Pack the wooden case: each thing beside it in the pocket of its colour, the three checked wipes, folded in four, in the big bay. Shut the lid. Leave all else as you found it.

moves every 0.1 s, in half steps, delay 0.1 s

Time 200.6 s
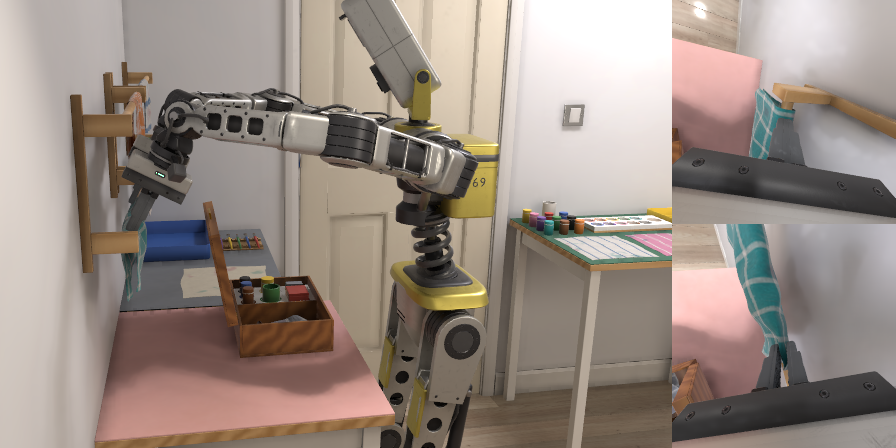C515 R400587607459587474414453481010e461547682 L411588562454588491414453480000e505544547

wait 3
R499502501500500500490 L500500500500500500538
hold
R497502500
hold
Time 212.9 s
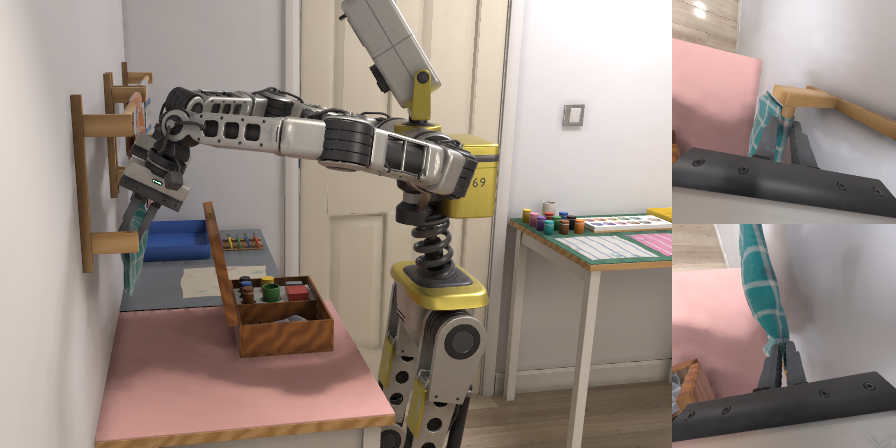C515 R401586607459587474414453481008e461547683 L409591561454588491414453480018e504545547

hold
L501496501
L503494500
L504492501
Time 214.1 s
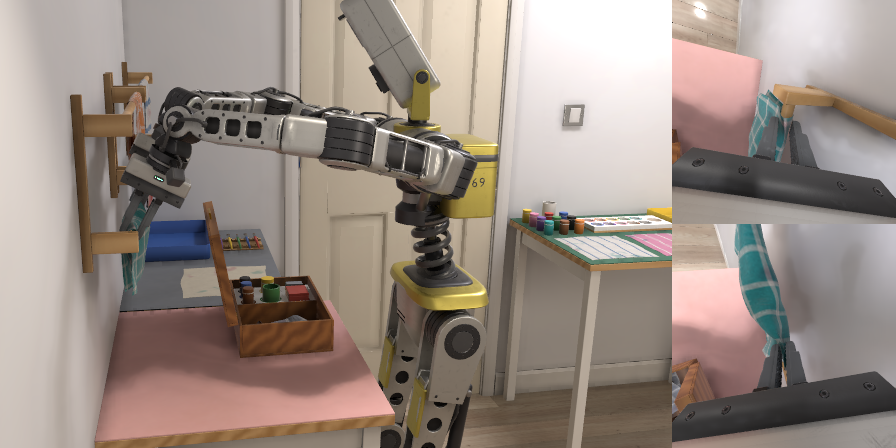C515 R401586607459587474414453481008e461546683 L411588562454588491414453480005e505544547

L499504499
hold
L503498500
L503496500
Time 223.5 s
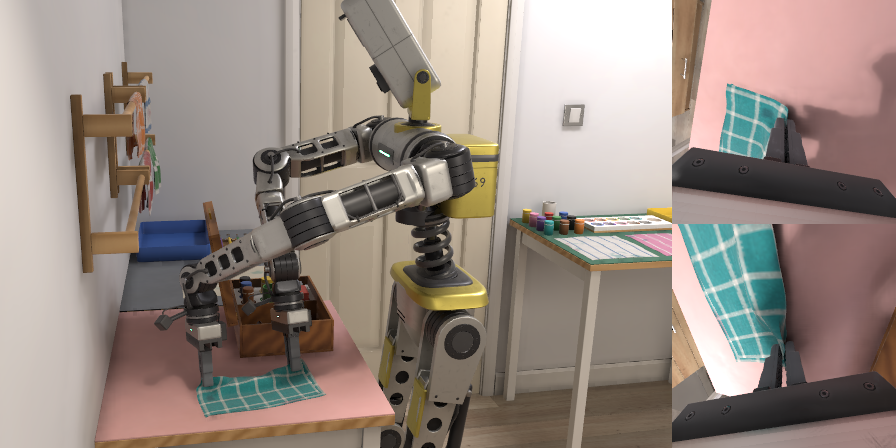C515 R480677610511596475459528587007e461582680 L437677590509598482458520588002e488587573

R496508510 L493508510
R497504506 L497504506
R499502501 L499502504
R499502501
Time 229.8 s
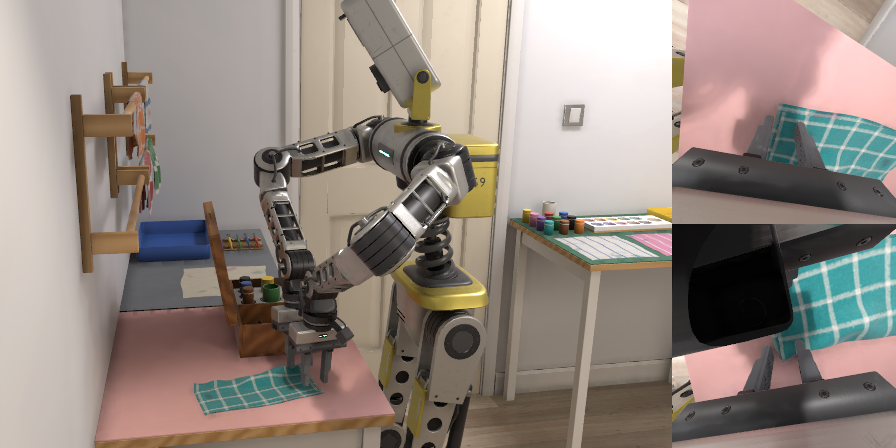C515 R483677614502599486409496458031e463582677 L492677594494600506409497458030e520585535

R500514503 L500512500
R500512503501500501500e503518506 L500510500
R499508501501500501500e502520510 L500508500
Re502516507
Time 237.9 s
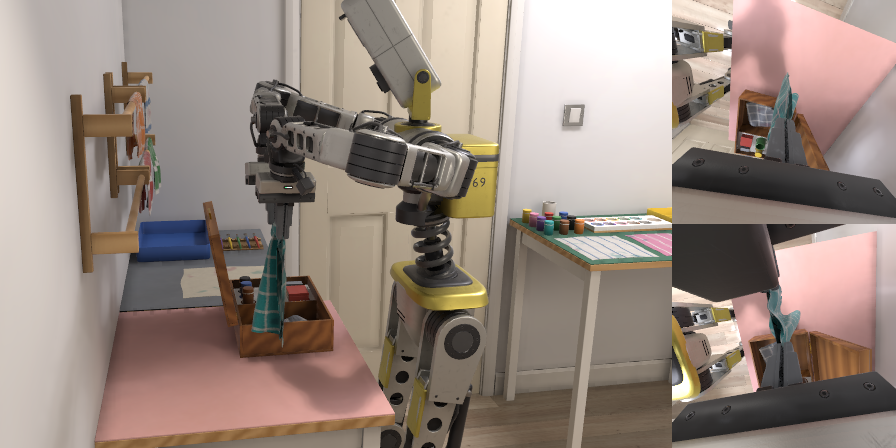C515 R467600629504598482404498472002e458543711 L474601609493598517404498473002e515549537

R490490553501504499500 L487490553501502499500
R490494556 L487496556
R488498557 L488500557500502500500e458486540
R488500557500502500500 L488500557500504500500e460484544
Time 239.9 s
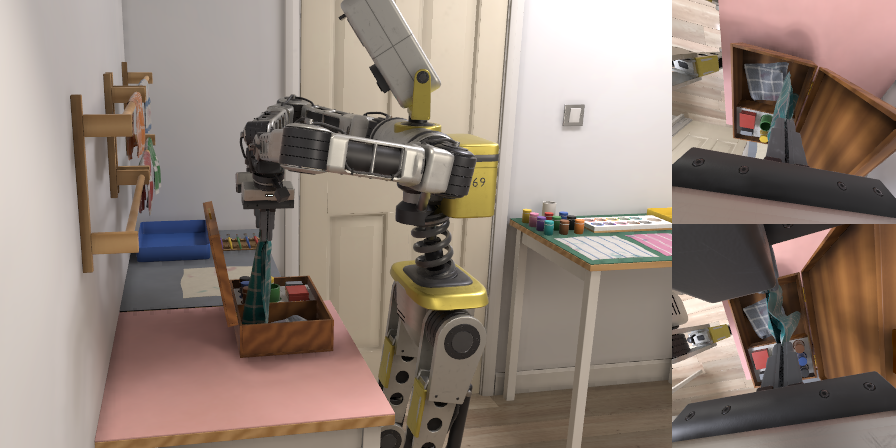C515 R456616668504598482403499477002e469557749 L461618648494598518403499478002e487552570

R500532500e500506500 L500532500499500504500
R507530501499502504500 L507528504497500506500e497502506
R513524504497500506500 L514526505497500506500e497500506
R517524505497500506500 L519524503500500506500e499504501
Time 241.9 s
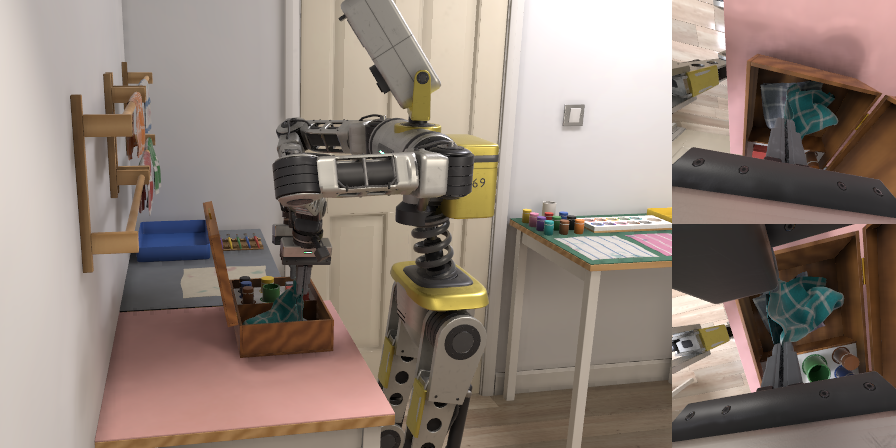C515 R477648673501598481403497477002e471572752 L482650653492598518403496478002e483568577

R509516502 L510516501500500497500
R504510501501500499500 L507510501
R503504500
hold
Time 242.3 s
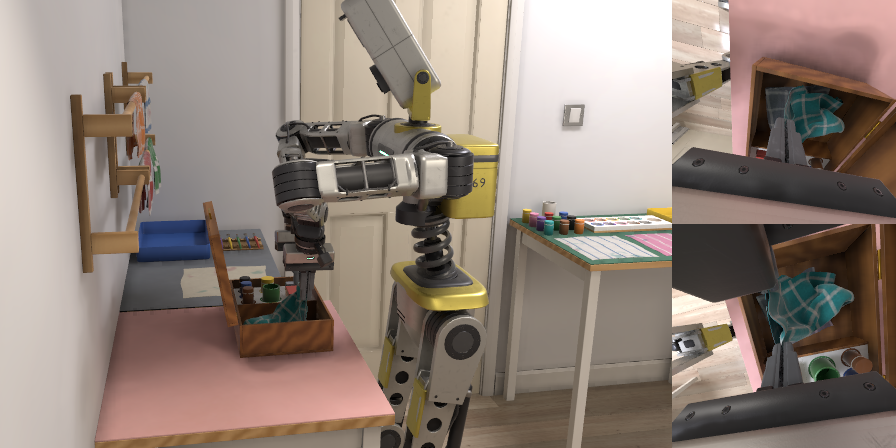C515 R479651674503598482403498477002e470573751 L484652653493598518403497477002e483569577

L500500500
R500500500
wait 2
R496492499 L496492499
R490484499 L490484499
R484474496499500501500e500482500 L484476496
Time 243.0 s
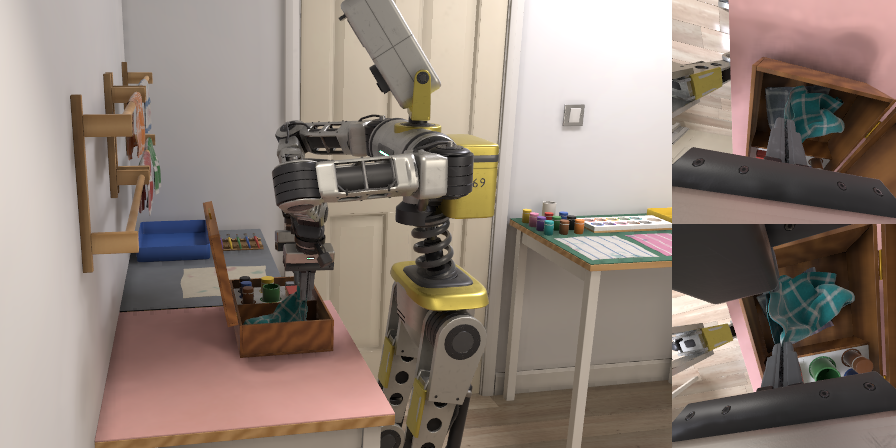C515 R478650673503598482403498477002e470572752 L483651653493598518403497478002e483568577

R480468495e499476499 L480470495
R477464495500500503500 L476464494499500501500
R476460497500502503500 L476460494
R476458494 L474458493
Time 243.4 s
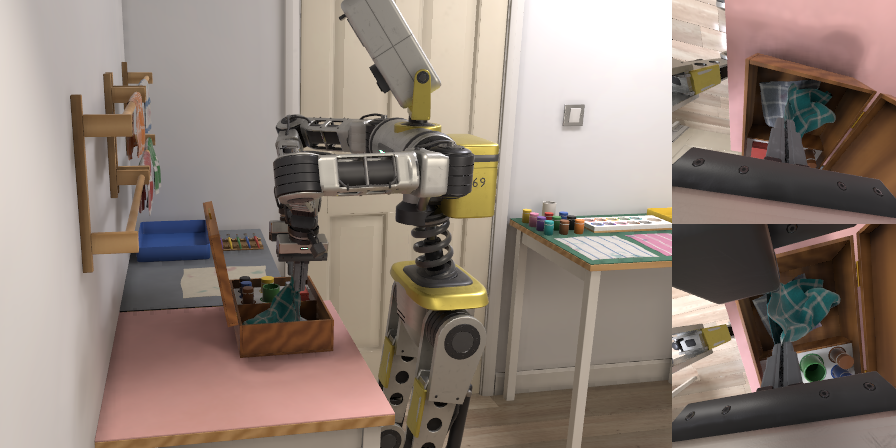C515 R474643673501598481403497477002e470567752 L479644652493598517403497477002e484563575

R473458494500500503500 L474460493499500501500
R471460493 L471460493
R469462493500500500500 L469462493
R469462493 L469462493
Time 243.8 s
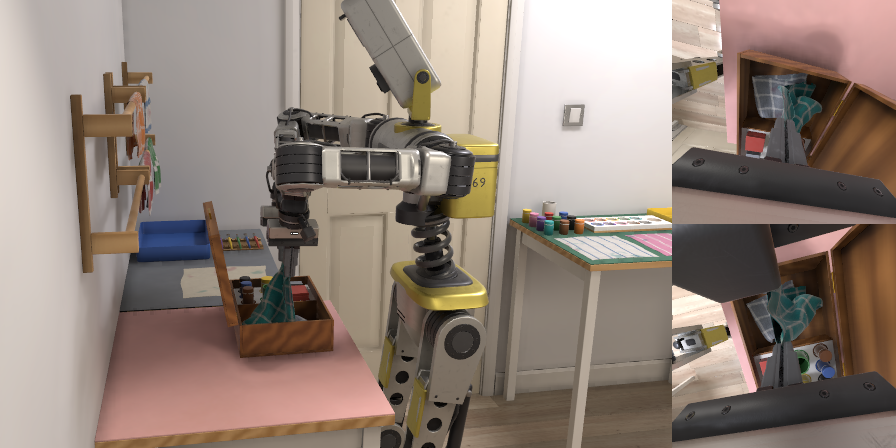C515 R468633671500598481403495477002e470563752 L473635650492598517403496477002e485559573

R469462493 L469462493
R470462491 L469462493
R470462491500500497500 L471464493501500499500e505478494
R476462494 L476462494e505480494
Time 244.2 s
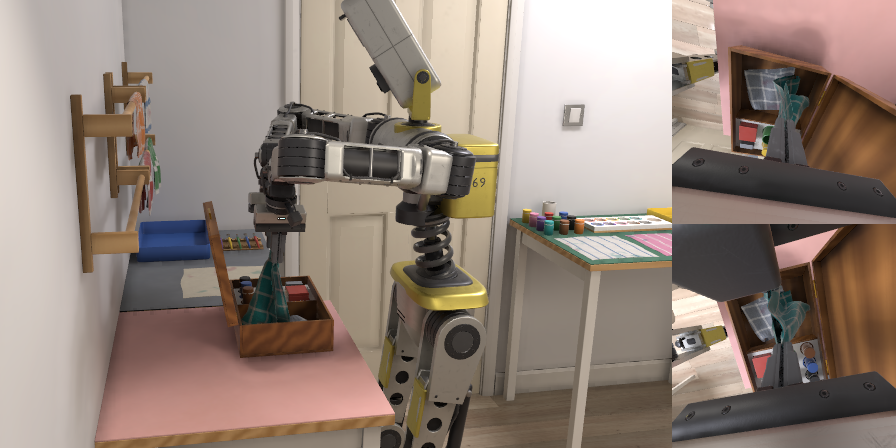C515 R461625670500598481403496477002e470559750 L466627649492598517403496478002e486555571

R480458495 L480458495500500497500e504484496
R489456498501500499500 L487456496500500497500e504482498
R494454497501500496500 L494454497501500496500
R500452497e501472493 L500450497
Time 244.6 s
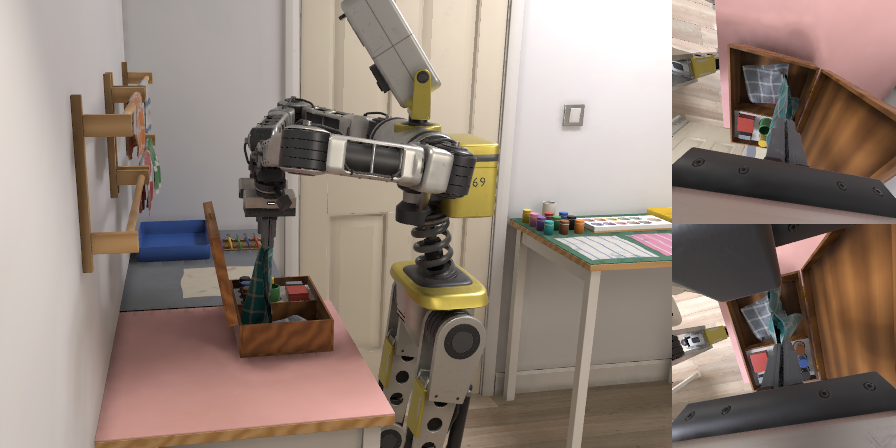C515 R457616669502598482403498477002e469556749 L462617648494598517403498477002e487551571

R503448494500500497500e501472493 L503448494
R507448490501500499500 L505448491500500497500
R505450486 L506450487
R505456477 L506456476
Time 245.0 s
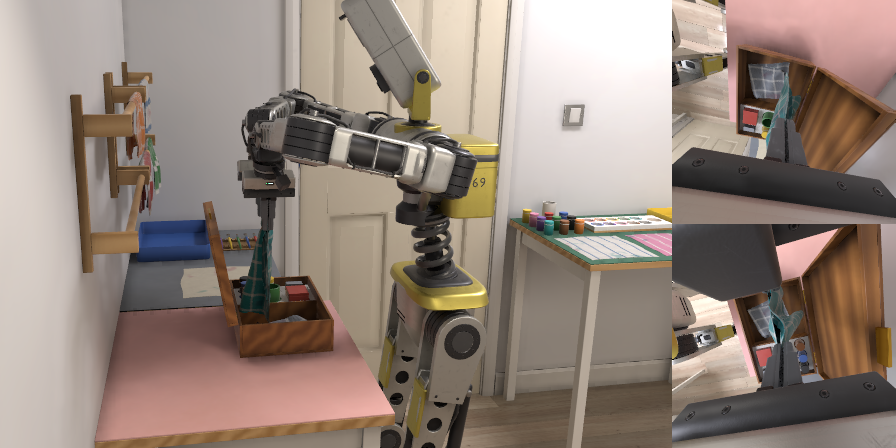C515 R458604667504598482403500477002e469550747 L463606646496598518403501477002e489546568

R507462466 L507462466
R506474452500498500500 L508474453500498500500
R504484439499496501500 L506486440499498501500e532492450
R504492430499496501500 L505494432500498503500e538498443
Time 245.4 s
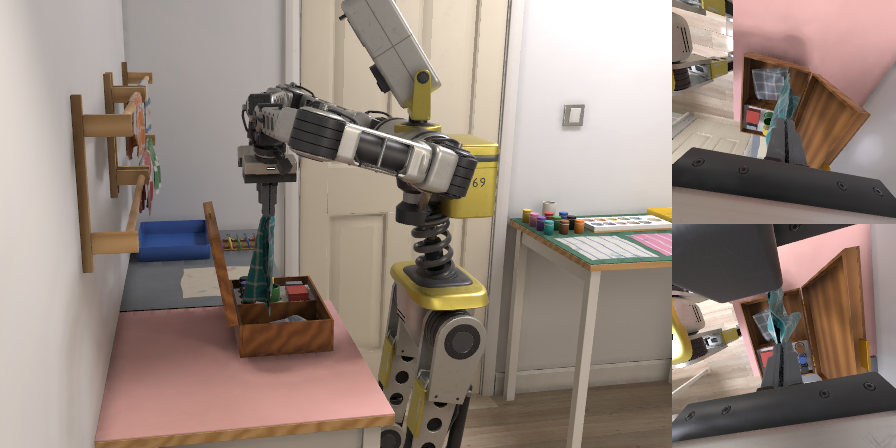C515 R459597659504598482403500476002e465546738 L464599638496598518403500476002e495543560

R505498426499496501500 L507498427499496501500e541502443
R505500423 L508500423499496501500
R502500423499496501500e484486426 L508500423499496501500
R502500423 L506500425499496501500
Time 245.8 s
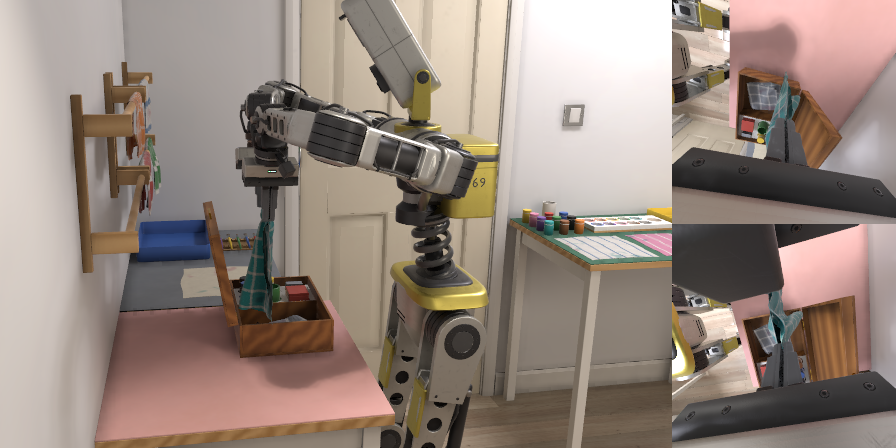C515 R460596642504598482404499474002e460543722 L465598622494598517404498474002e505545547

R502502423500496503500 L504502425499496501500
R499506426499496504500 L501506428499496501500
R494512429497496503500 L497512429499496501500
R487518434497496503500 L490520434497496503500e538510473
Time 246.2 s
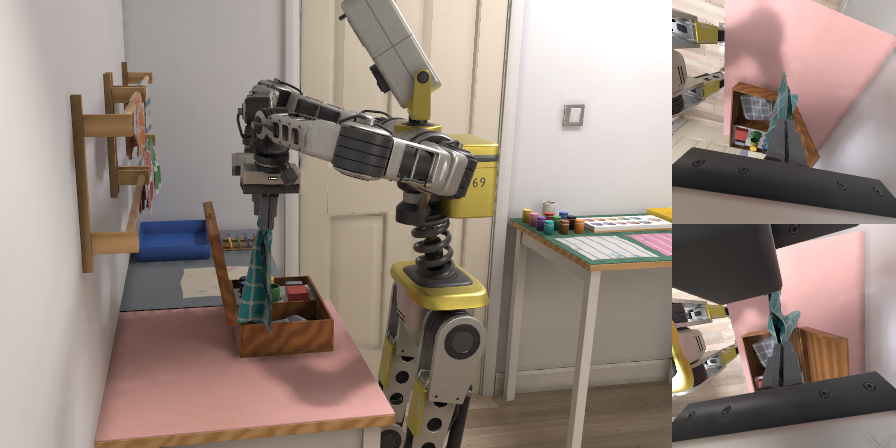C515 R460597626502598482404497471002e458543706 L466599605492598517404497471002e515549537

R482526437496496504500e500510443 L483526438496496504500e532512477
R478530442496496504500 L479530443497496506500e525518482
R473532446496496504500 L478534447496496504500
R474532452497496506500 L478532453496496504500
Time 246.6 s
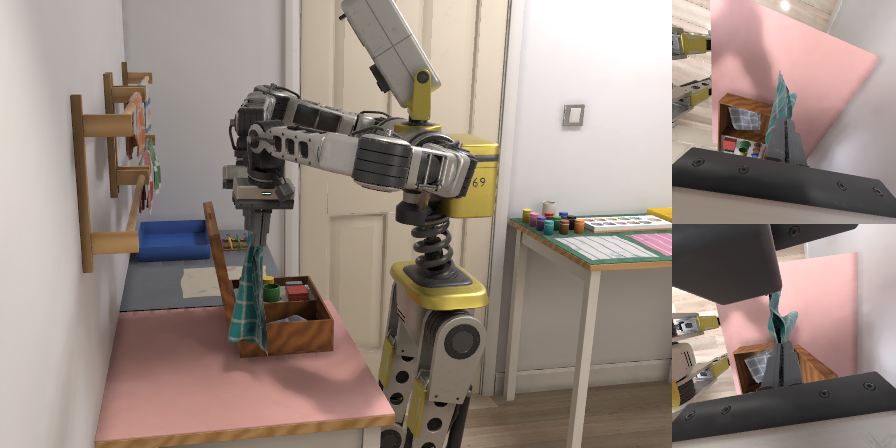C515 R456603612500598480406494468002e458547694 L462605592488598515405494468002e521552533

R478528459497496506500 L480528457497496503500
R486522468 L486520468497498503500
R489514479497500503500 L492514479
R492508490 L494506489500498503500
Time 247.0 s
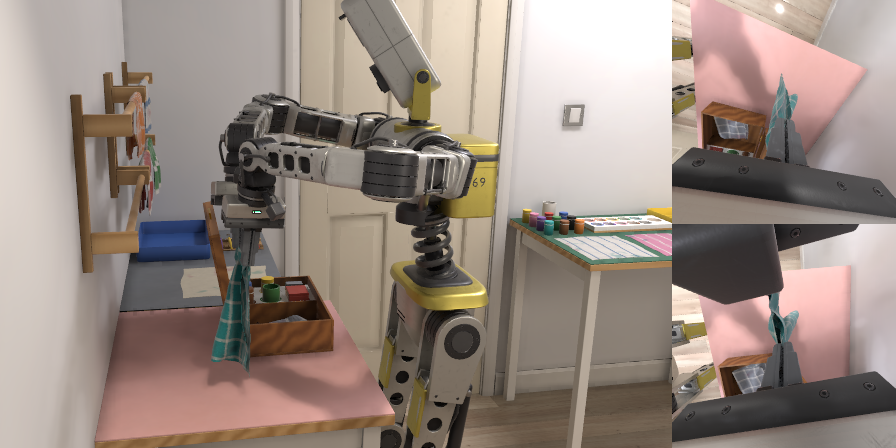C515 R452609604498598479407491466002e459551687 L458611584486598512406491466002e523555532

R497502494 L496502496
R500500497
hold
L501500501
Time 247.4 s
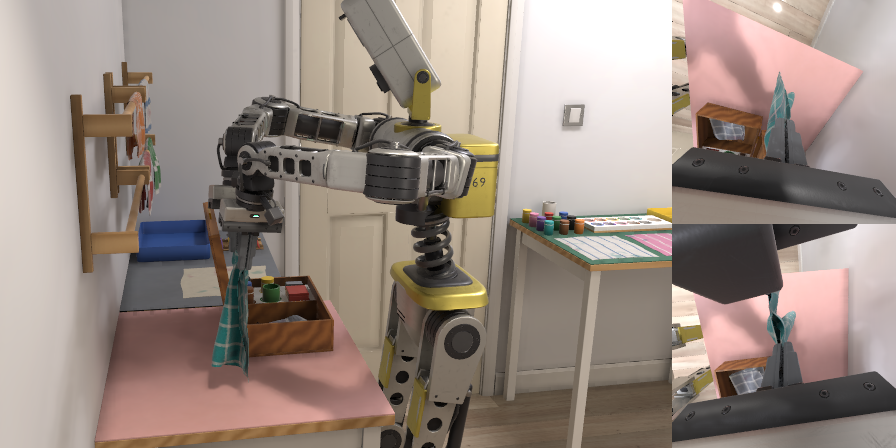C515 R451609603497597478407490466002e459551686 L458611583485598512407490466002e523555532

hold
hold
hold
hold
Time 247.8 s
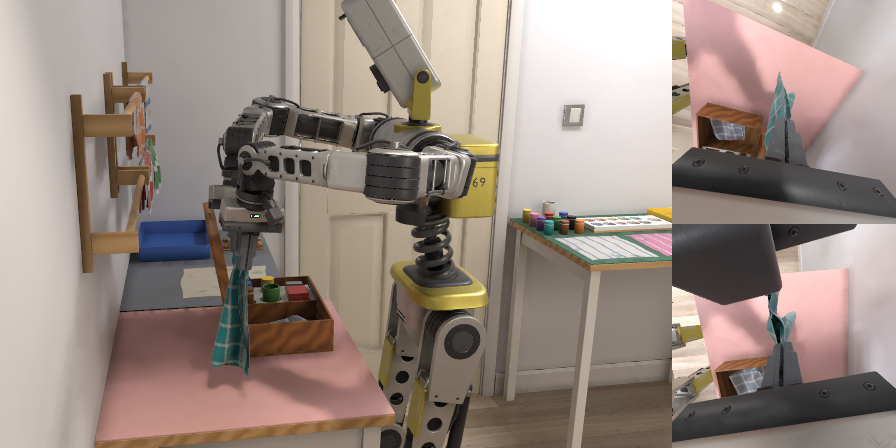C515 R451609603497597478407490466002e459551687 L458611583485598512407490466002e523555531

hold
hold
hold
hold
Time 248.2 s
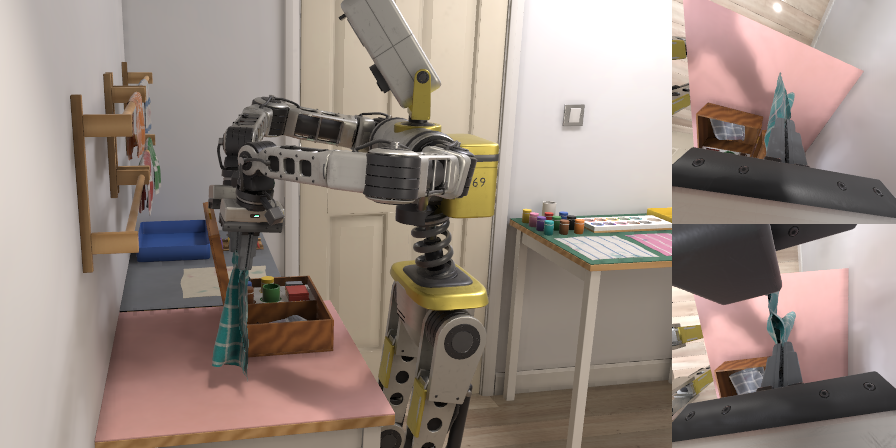C515 R451609603497597478407490466002e459551687 L458611583485598512407490466002e523555531

hold
hold
R497506497 L498506496
R497512494499498501500 L498512493499500501500
R497520492497498503500 L497520489499500504500
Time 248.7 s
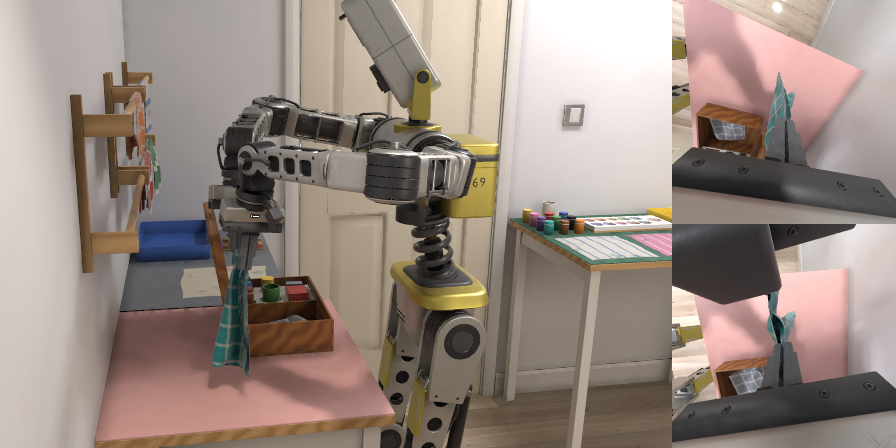C515 R450610602497597478407489466002e459552686 L458612582485598512407490466002e523556531

R497526489499500504500 L497524489497500506500
R495528487497500506500 L495528487497500506500
R495528487497500506500 L498530487497500506500
R500528492499500504500 L501528490497500506500
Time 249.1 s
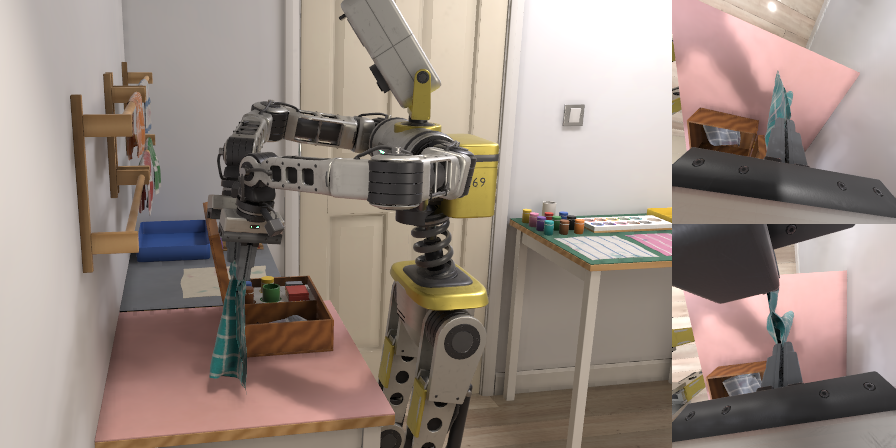C515 R449616600494597476407485465002e459555684 L457618580481598511407486466002e525558530

R507526495499500504500e501502496 L507524495497500506500
R513524504497500506500 L514522502499500504500
R519520509 L520520508
R522518512499500501500 L525520512499500501500
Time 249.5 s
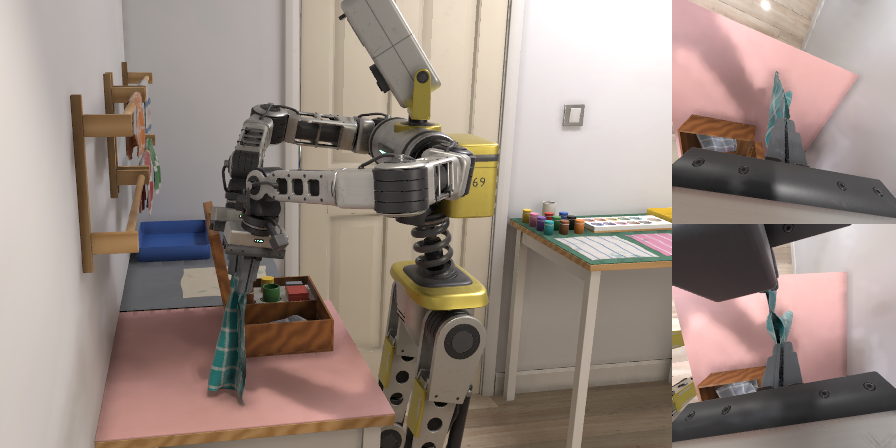C515 R451621600490596475408482466002e459555685 L459623579478597509408482466002e527560529

R526518513499500501500 L526520513497500503500
R528520514500500503500 L528520514
R529520516500500503500 L528520514500500503500
R529524516 L528524514e507500498
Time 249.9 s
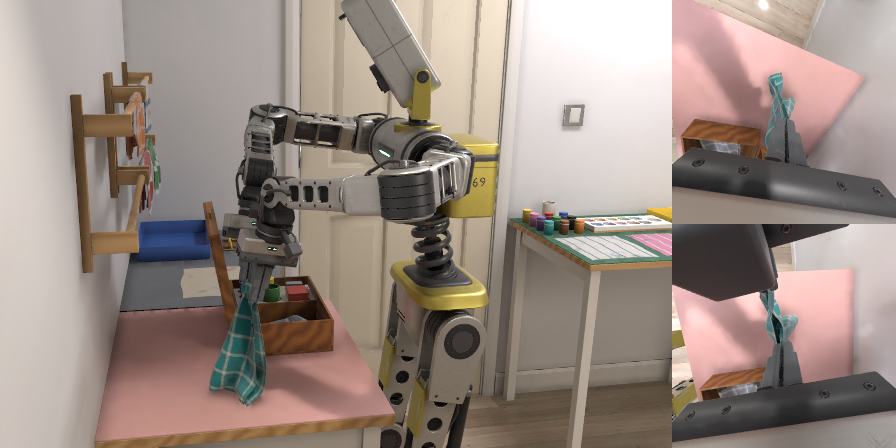C515 R457626602489596474408480466002e458556687 L465627582476597508408480466002e530562528

R529526516 L530526514e508506497
R529528516 L529526516e503508500
R528530517 L531530517e501514499
R528530517 L531530517e504512498
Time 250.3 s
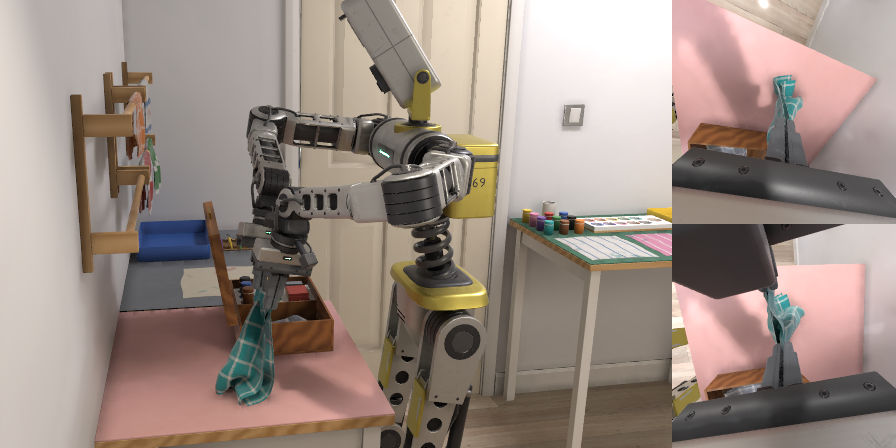C515 R464631606488596474408479466002e457557688 L471633585475597508408479466002e531564528

R531530517e500506500 L529530516
R531530517 L529530516
R529528516 L529530516
R529530516 L529530516
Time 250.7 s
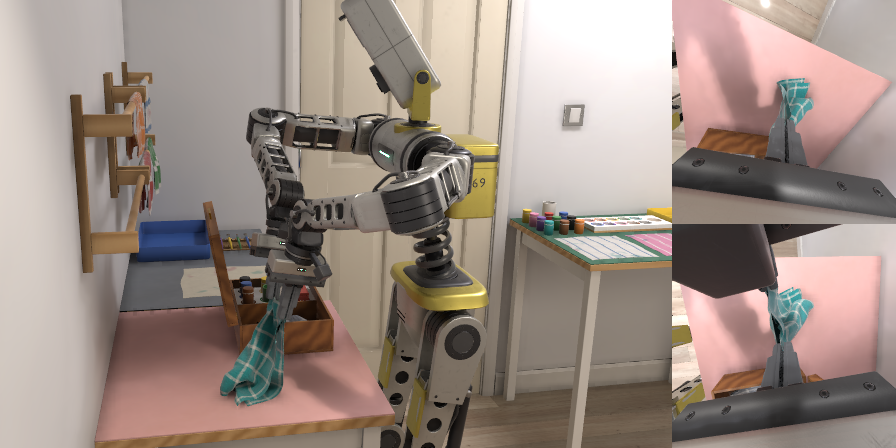C515 R470638610488596474408480466002e457559688 L478640589475597508408480466002e531567527

R528530514501500499500 L529530516500500497500
R528530514501500496500 L528528514
R528530514501500496500 L526528513501500496500
R528530514501500496500 L528528514
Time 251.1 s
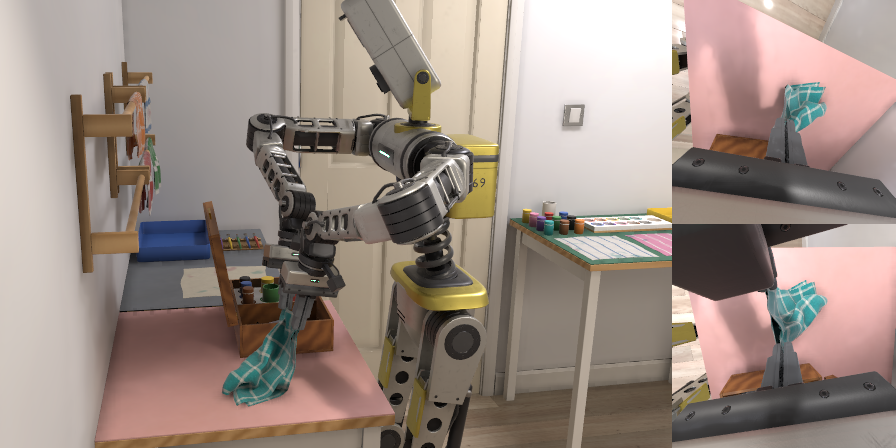C515 R476645613490596475408481466002e457563688 L484646592477597508408481466002e530570528

R528530514501500496500 L528528514503500494500
R526528513501500496500 L526528513503500494500
R526530513503500494500 L525528512501500496500
R526530513503500494500 L526528513501500496500
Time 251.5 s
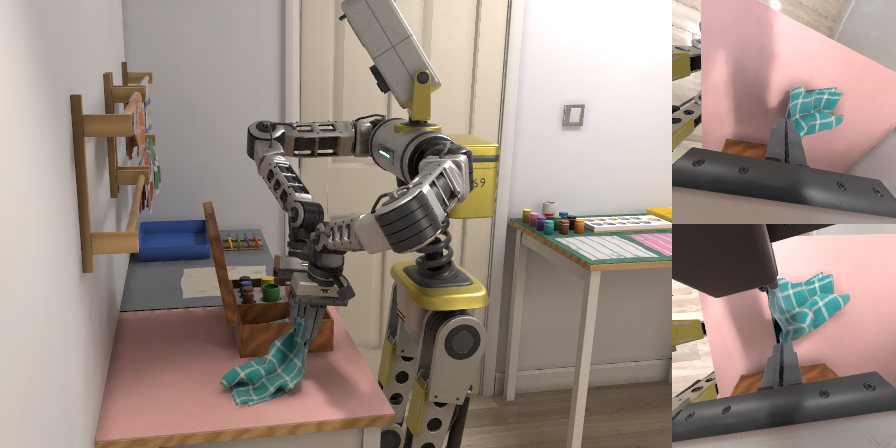C515 R482651616493597476407485466002e457568687 L490653595481598510407485466002e529574529

R526528513501500496500e503516494 L526526513503500494500
R522524512501500496500 L522524512
R520522510 L519520509503500497500
R515516508501500499500 L515514508
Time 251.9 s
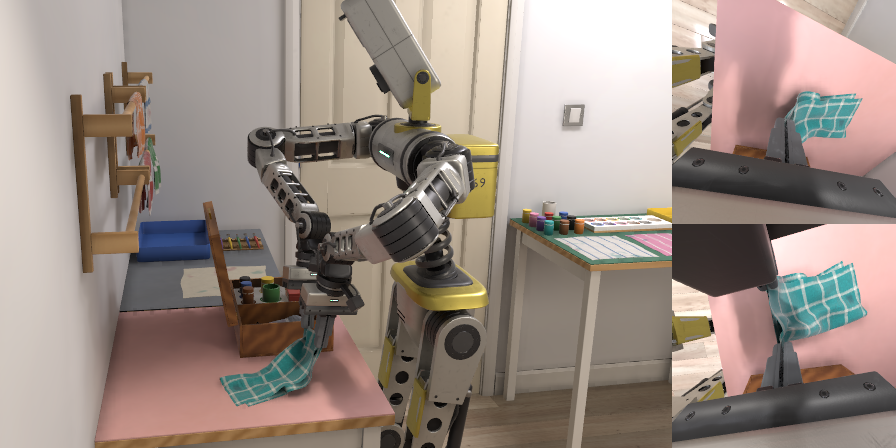C515 R487657618497597477407489466002e458571687 L495658598484598511407488466002e529577529

R509510505501500499500 L509510505
L506506503499500499500
R501502501
hold
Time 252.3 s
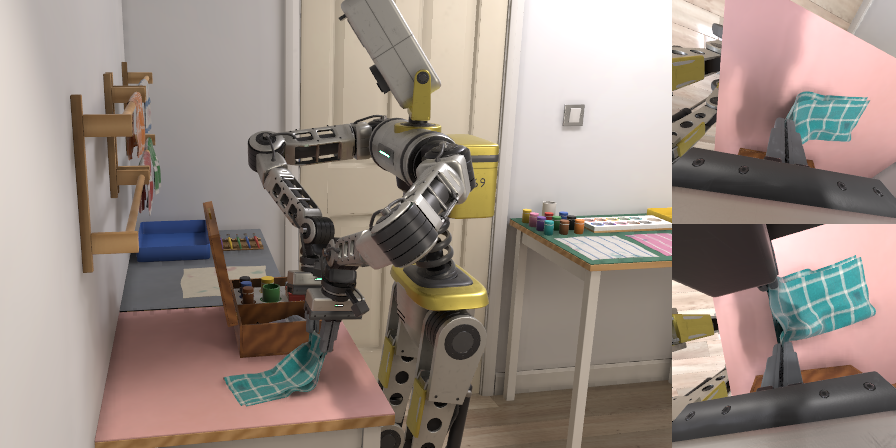C515 R489659619497597477407489465002e458572687 L497660599485598511407489466002e528579530

hold
hold
R491496495 L491498498
R483494492501500501500 L484496494503502500500
R474492487504502504500 L478494491504502501500
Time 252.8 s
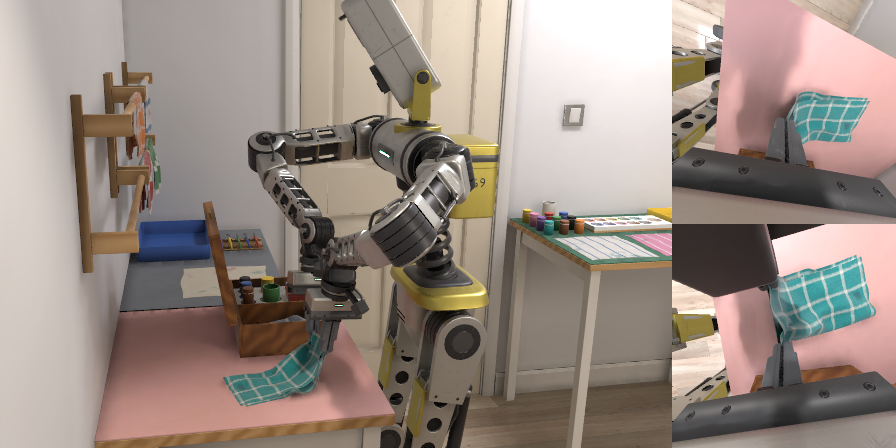C515 R488659619497597478407489466002e458572687 L496660598485598512407490466002e528578530

R471490484504502504500 L474492487e503482494
R462488482505502507500 L467490483503500503500
R457488479503502508500 L462492482504502501500
R455490478505502507500 L460494482506502500500
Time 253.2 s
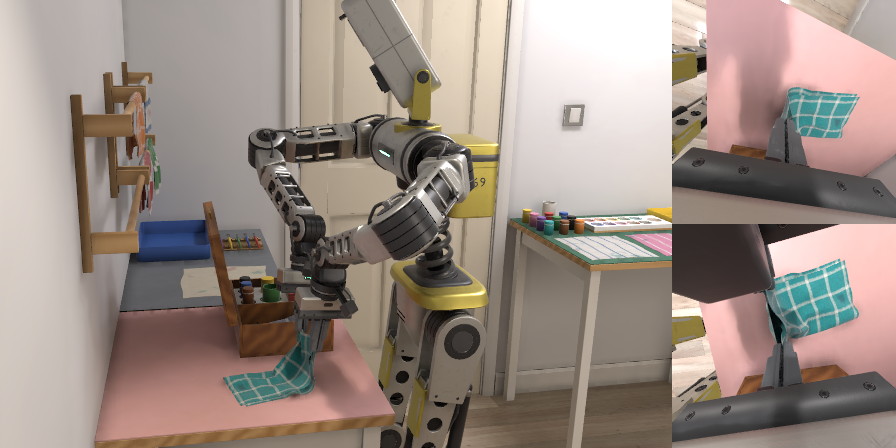C515 R481656615493598481407487466002e458569684 L489658595484598515406489466002e529575529

R452496478506504508500 L458498481506502500500
R451502477505504510500 L458502481506502503500
R454506477505502510500e509500476 L460508482507502501500
R454512477505502510500e513502471 L461512481506502500500e489498503
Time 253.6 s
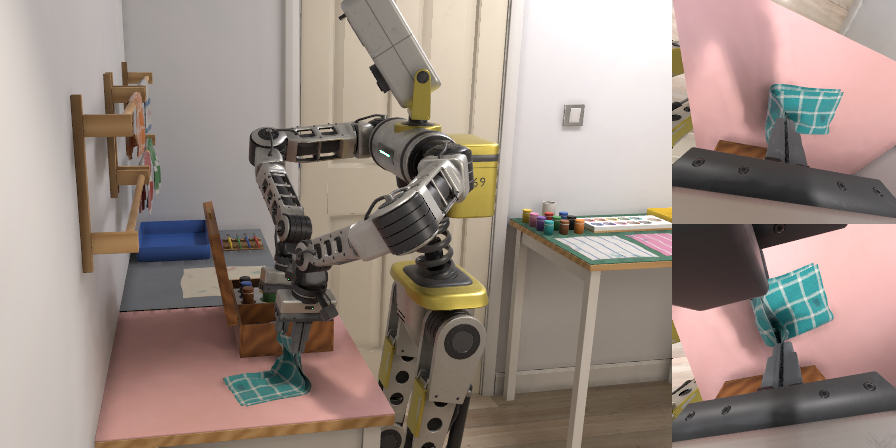C515 R470656610486598485407482468002e460569679 L481658591484597519406491467002e529574529

R456516476505504510500 L461514481506502500500e483494506
R459520479502504510500 L464518483506502500500e485504508
R464524480503502508500 L468522484504502498500e485510508
R465526482502502507500 L472524486504502498500
